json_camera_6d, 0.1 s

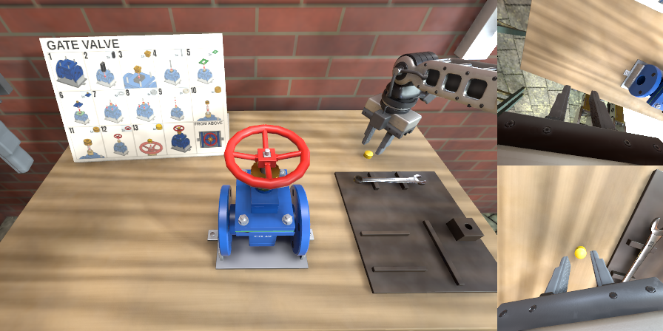R 332 -56 634, 0 66 75, 51 65 -57, 35. L -284 -3 271, 0 66 75, 99 -13 12, 33. Base. Head 0 49. Camera 475, 0 -66 -75
{"right": {"position": [0.332, -0.056, 0.634], "rotation": [0.862, -0.379, 0.336, 0.507, 0.648, -0.568], "gripper": 0.035}, "left": {"position": [-0.284, -0.003, 0.271], "rotation": [-0.172, -0.741, 0.649, 0.985, -0.127, 0.116], "gripper": 0.033}, "base": [0.000, 0.000, 0.000], "head": [0.000, 0.849]}

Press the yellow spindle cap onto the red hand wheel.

{"right": {"position": [0.332, -0.046, 0.645], "rotation": [0.862, -0.380, 0.337, 0.508, 0.648, -0.568], "gripper": 0.035}, "left": {"position": [-0.284, -0.003, 0.271], "rotation": [-0.172, -0.741, 0.649, 0.985, -0.127, 0.116], "gripper": 0.033}, "base": [0.000, 0.000, 0.000], "head": [0.000, 0.849]}
